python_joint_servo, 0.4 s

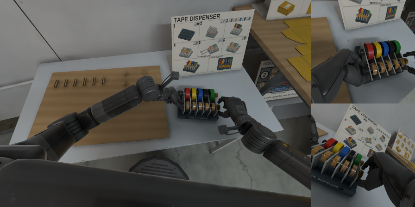R joints -1 61 -36 125 -16 -40 81, 412 -242 67, 43 16 -89, 90 4 44, 17, tips 15 24 125, 15 69 125, 7 42 71, -10 40 64, -21 39 57. L joints 35 21 -56 104 37 -66 85, 409 -66 63, -26 -68 -68, -92 -5 39, 15, tips 15 -26 124, 15 -68 125, 7 -45 69, -10 -42 61, -22 -40 55. Torso joints 297. Base. Head 7 58. Camera 77 7 621, 50 7 -87, 12 -99 -1
right.servo_j([-0.010, 1.065, -0.622, 2.190, -0.283, -0.700, 1.407])
right.gripper.move(0.017)
right.move_thumb(0.015, 0.024, 0.125)
right.move_index(0.015, 0.069, 0.125)
right.move_middle(0.007, 0.042, 0.071)
right.move_ring(-0.010, 0.040, 0.064)
right.move_little(-0.021, 0.039, 0.057)
left.servo_j([0.607, 0.365, -0.980, 1.819, 0.641, -1.146, 1.486])
left.gripper.move(0.015)
left.move_thumb(0.015, -0.026, 0.124)
left.move_index(0.015, -0.068, 0.125)
left.move_middle(0.007, -0.045, 0.069)
left.move_ring(-0.010, -0.042, 0.061)
left.move_little(-0.022, -0.040, 0.055)
torso.move(0.297)
base.move(0.000, 0.000, 0.000)
head.move(0.125, 1.009)

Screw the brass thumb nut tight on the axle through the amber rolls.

right.servo_j([-0.391, 0.616, -0.196, 2.060, -0.991, -0.272, 1.576])
right.move_index(0.015, 0.070, 0.125)
right.move_middle(0.007, 0.043, 0.073)
right.move_ring(-0.010, 0.040, 0.065)
right.move_little(-0.021, 0.039, 0.059)
left.servo_j([0.708, 0.299, -0.924, 1.587, 1.026, -1.307, 1.438])
left.move_middle(0.006, -0.045, 0.072)
left.move_ring(-0.010, -0.040, 0.066)
left.move_little(-0.021, -0.040, 0.058)
head.move(0.122, 1.008)
